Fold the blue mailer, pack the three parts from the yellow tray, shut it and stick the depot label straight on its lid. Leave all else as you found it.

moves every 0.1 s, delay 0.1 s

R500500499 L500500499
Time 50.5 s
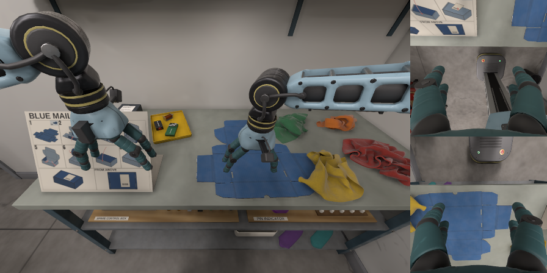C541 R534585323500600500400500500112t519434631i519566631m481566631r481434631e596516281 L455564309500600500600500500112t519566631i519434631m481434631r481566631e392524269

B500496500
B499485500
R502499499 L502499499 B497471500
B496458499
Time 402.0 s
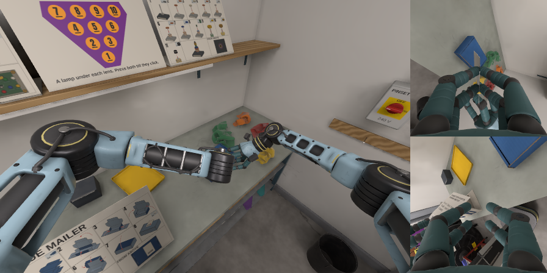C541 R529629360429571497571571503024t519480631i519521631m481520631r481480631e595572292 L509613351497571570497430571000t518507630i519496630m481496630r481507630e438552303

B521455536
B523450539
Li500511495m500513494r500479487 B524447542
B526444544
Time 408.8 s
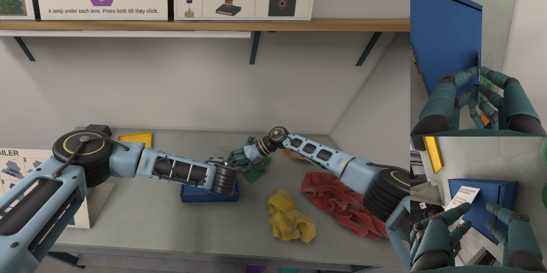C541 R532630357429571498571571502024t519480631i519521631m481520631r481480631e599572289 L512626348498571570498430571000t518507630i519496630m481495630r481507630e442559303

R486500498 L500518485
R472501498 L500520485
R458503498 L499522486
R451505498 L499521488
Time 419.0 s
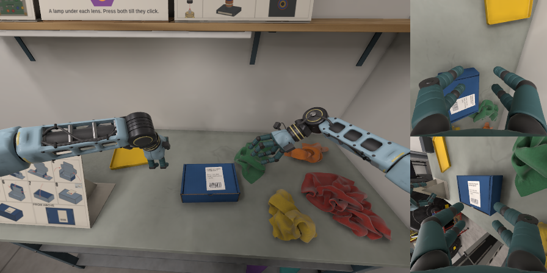C541 R554609355429571498571571502050t519467631i519534631m481533631r481467631e612563281 L461609352499590543497457590050t518533631i519467631m481467631r481533631e398547286

R514504478500501493500
R529509458500501487500
R541514441500502481500
R544518435499502479500
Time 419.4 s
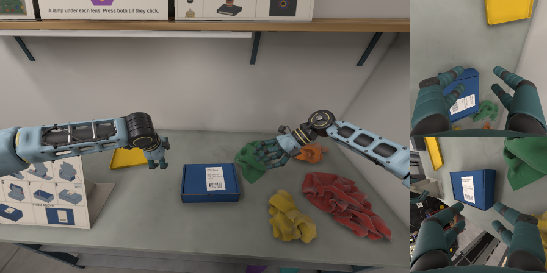C541 R561612344438578499578562501050t519467631i519534631m481533631r481467631e619560271 L461609351499591542497458591050t518533631i519467631m481467631r481533631e398547286

R543524436499502476500
R541530439499502474500
R538539444499502470500
R534545449499502468500
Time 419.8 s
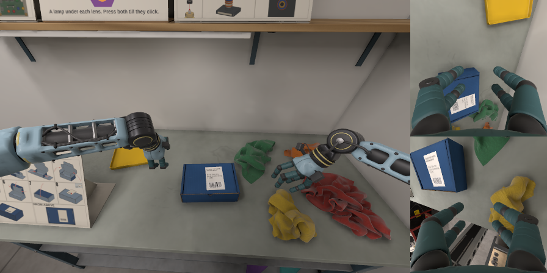C541 R576622325462593501593538498050t519467631i519534631m481533631r481467631e627558255 L461609352499591543497457590050t518533631i519467631m481467631r481533631e398547287

R525546461499502470500
R517543473499502474500
R509539484499501480500
R504537491499501486500
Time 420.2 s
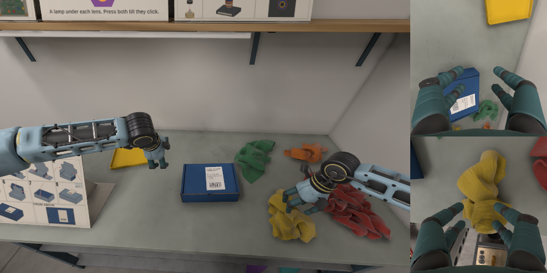C541 R584637315492600500600508496050t519467631i519534631m481533631r481467631e628559253 L461609352499590543497457590050t518533631i519467631m481467631r481533631e398547287

R501536495500500491500
R500536497e494507516
R500532498e496506511
R500525499
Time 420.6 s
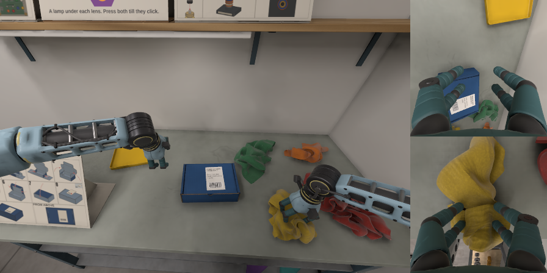C541 R584649313500600500600500495050t519467631i519534631m481533631r481467631e626562257 L461609352499590543497457590050t518533631i519467631m481467631r481533631e398547287

R500515499
R500507499
hold
hold
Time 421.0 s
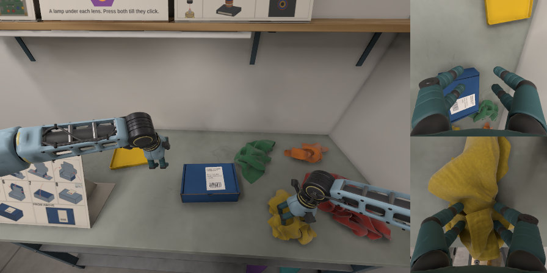C541 R584653313500600500600500496050t519467631i519534631m481533631r481467631e625563259 L461609352499590543497457590050t518533631i519467631m481467631r481533631e398547287

hold
Rt499499499
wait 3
R500500500
hold
Rt500500501
R499500499
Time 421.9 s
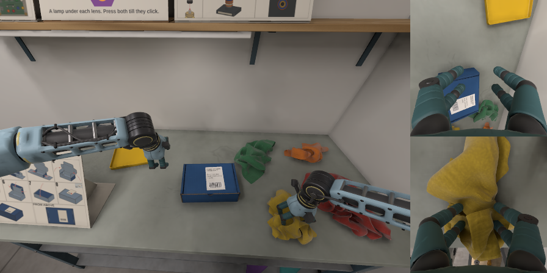C541 R584653314500600500600500496051t518466631i519534631m481533631r481467631e625563259 L461609352499590543497457590050t518533631i519467631m481467631r481533631e398547287

Rt501501501
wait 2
R498501499
R495503499
R489503499
R484502498
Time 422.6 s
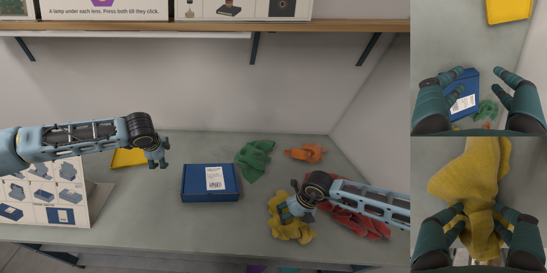C541 R583654314500600500600500496050t519468631i519534631m481533631r481467631e625564260 L461609352499590543497457590050t518533631i519467631m481467631r481533631e398547287

R480500497t500499499
R480500497
R482499497
R487498498t499499500m500499500
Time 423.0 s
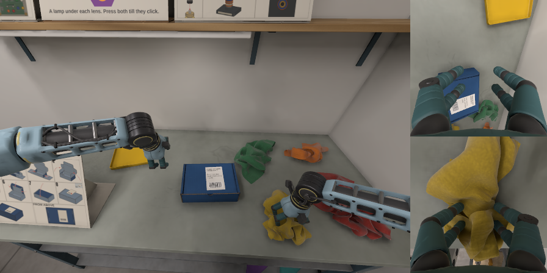C541 R577654313500600500600500496050t519467631i519534631m481533631r481467631e624565262 L461609352499590543497457590050t518533631i519467631m481467631r481533631e398547287

R493493498
R497486499
R499474499m500501500
R499461500m500501500
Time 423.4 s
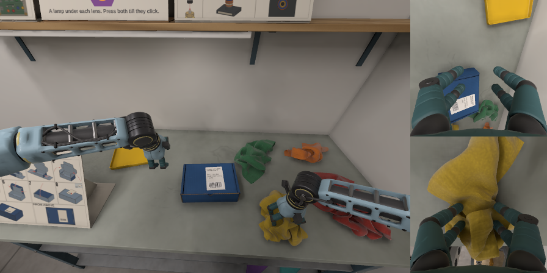C541 R575651313500600500600500496051t518467631i519534631m481533631r481467631e624564262 L461609352499591543497457590050t518533631i519467631m481467631r481533631e398547287

R499446501
R498434504
R497428509
R496427513
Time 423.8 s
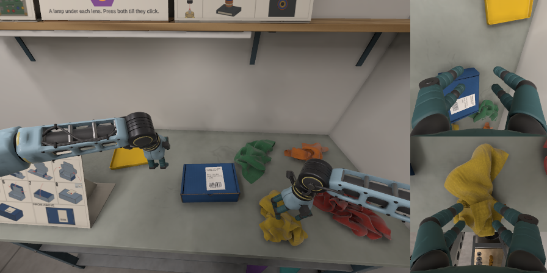C541 R575634314500600501600500496051t518467631i519534631m481533631r481467631e626559259 L461609352499590543497457590050t518533631i519467631m481467631r481533631e398547287

R495436516e497484512
R495448516
R495462513
R496474510
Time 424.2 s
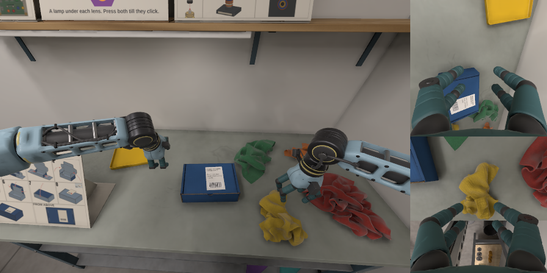C541 R573613319500600500600500496051t518467631i519534631m481533631r481467631e625555262 L461609352499591543497457590050t518533631i519467631m481467631r481533631e398547287

R497485505
R499493502
hold
hold
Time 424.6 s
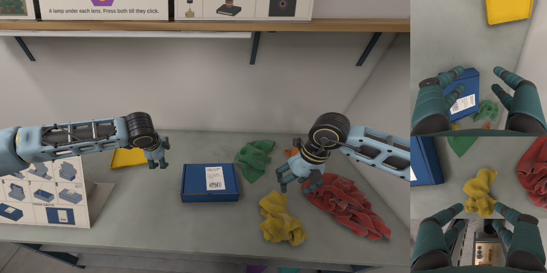C541 R573608321500600500600500496051t518467631i519534631m481533631r481467631e624554264 L461608352499590543497457590050t518533631i519467631m481467631r481533631e398547287

hold
hold
hold
hold
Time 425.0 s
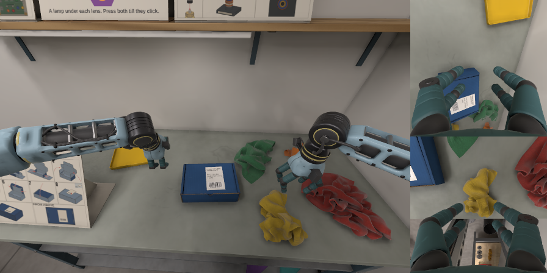C541 R573608321500600500600500496051t518467631i519534631m481533631r481467631e624554264 L461608352499590543497457590050t518533631i519467631m481467631r481533631e398547287

hold
hold
hold
hold
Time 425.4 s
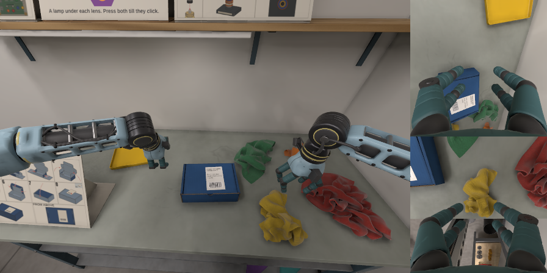C541 R573608321500600500600500496051t518467631i519534631m481533631r481467631e624554264 L461608352499590543497457590050t518533631i519467631m481467631r481533631e398547287

done
